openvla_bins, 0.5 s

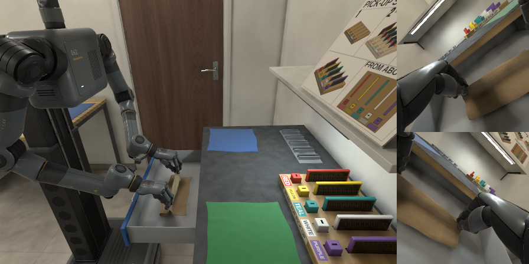R -123 277 871, 40 83 39, 91 -34 -22, 0, tips 16 40 124, 24 49 125, 6 51 125, -13 47 121. L -106 186 1048, 41 82 40, -91 34 22, 0, tips 15 -43 125, 24 -54 126, 6 -53 125, -13 -48 121. Base. Camera 1379, -5 -89 -45

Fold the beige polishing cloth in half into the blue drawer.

133 133 130 129 126 131 0 128 128 128 128 128 128 128 128 128 128 128 128 134 133 131 128 127 130 0 128 128 128 128 128 128 128 128 128 128 128 128 128 128 128
